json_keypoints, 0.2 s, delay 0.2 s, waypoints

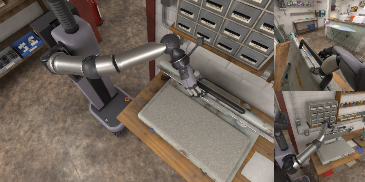R 680 127 482, 59 45 -67, 54 -84 -9, 39, tips 13 14 105, 17 66 106, 4 64 105, -10 64 102. Camera 738 -230 1049, -37 29 -88, 74 67 -9
{"arm": {"points": [609.9, 72.8, 562.6, 664.6, 151.2, 484.3, 696.3, 102.1, 479.3], "thumb": [12.7, 13.9, 104.6], "index": [17.1, 66.0, 105.6], "middle": [3.6, 64.5, 105.0], "ring": [-10.2, 64.2, 102.2]}}

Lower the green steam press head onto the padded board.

{"arm": {"points": [609.6, 73.7, 561.6, 671.3, 141.4, 482.3, 689.1, 114.0, 479.5], "thumb": [13.4, 31.3, 101.4], "index": [16.9, 52.3, 103.1], "middle": [3.6, 56.9, 103.8], "ring": [-10.2, 55.5, 102.2]}}
